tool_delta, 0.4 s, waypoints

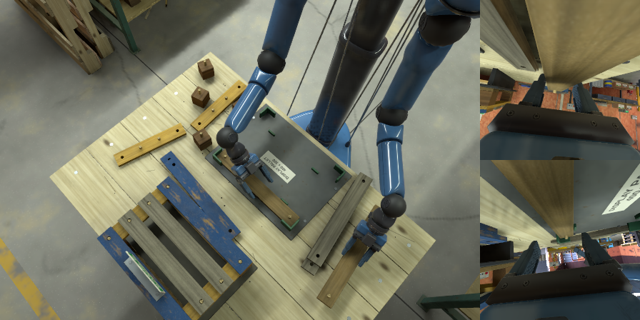R 73 1256 424, 53 62 -58, 74 0 67, 81. L 382 1258 178, -45 65 -61, 80 0 -60, 53. Base. Camera 1328, 0 92 39, 100 0 0

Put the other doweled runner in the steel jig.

R397465505526499521500 L419502423500499500490 B500500500
